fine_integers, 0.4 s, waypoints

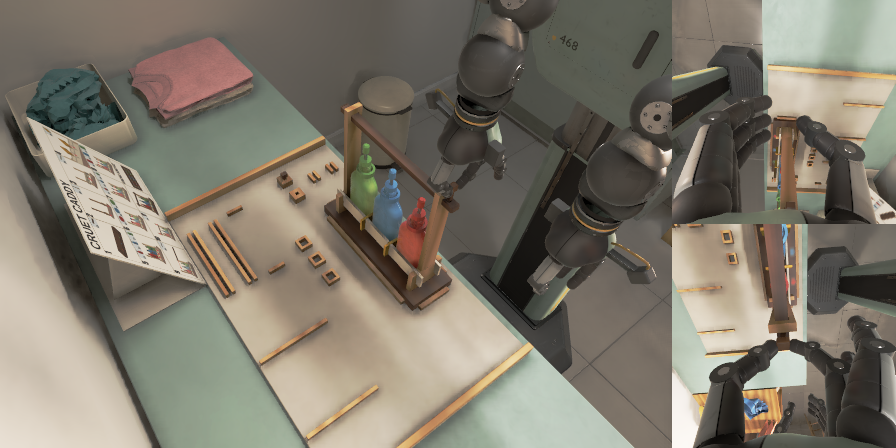R 410 3 357, -2 -3 -100, -100 -1 2, 9, tips 0 -15 143, 23 78 145, 0 12 145, -23 78 145. L 381 198 310, 0 0 -100, 100 1 0, 29, tips 0 24 145, 23 -22 146, 0 -22 146, -23 -22 146. Base. Camera 855 327 949, -33 -50 -80, -83 56 -1
41009,260,35710,22044,-21835,63,941,0,-1496,14335,2303,7753,14531,0,1215,14475,-2303,7758,14524,38081,19758,31006,22039,22336,19,2872,0,2394,14509,2303,-2232,14644,0,-2248,14643,-2303,-2233,14642,0,0,0

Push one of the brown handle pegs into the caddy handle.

41058,179,35332,22044,-21838,65,0,0,546,13322,2303,7747,14536,0,-1837,12674,-2303,7752,14529,38088,19740,31008,22044,22342,31,2877,0,2386,14517,2303,-2163,14632,0,-2209,14635,-2303,-2243,14637,-2,-2,5
